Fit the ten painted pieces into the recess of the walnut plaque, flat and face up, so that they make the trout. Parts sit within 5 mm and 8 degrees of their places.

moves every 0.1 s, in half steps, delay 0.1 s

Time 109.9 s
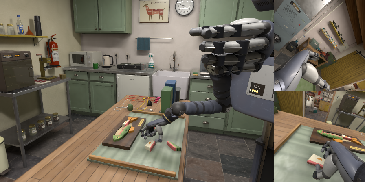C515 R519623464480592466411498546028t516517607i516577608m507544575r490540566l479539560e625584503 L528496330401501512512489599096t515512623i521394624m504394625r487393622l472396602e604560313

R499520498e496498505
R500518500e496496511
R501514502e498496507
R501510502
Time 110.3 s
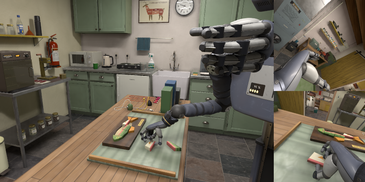C515 R519627464480592466411497545028t516517607i516577608m507544575r490540566l479539560e624583504 L528496330401501512512489599096t515512623i521394624m504394625r487393622l472396602e604560313

R500504500
hold
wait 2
Rt501505500i501495500
hold
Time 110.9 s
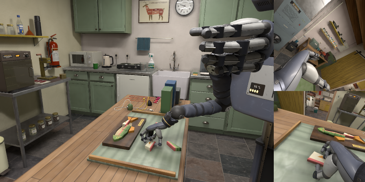C515 R519628464480592466411498545027t516518607i516576608m507544575r490540566l479539560e624583504 L528496330401501512512489599096t515512623i521394624m504394625r487393622l472396602e604560313

Ri501495500
Rt500503500i500495500
Ri500495500
Ri500495500
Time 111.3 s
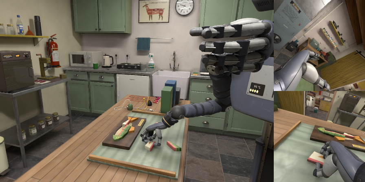C515 R519628464480592466411497545018t517523607i517569608m507544575r490540566l479539560e624583504 L528496330401501512512489599096t515512623i521394624m504394625r487393622l472396602e604560313

Rt501503500i501495500
Rt500500499i500499499m500500499l500500499
Rt500503498i501497498m500500497r500501498l500500498
Rt500504498i501496498r500500497l501500497
R500496500t500505498i501495498m500500497r500500497
R500488500t500503499m500500497r500500497l501501497
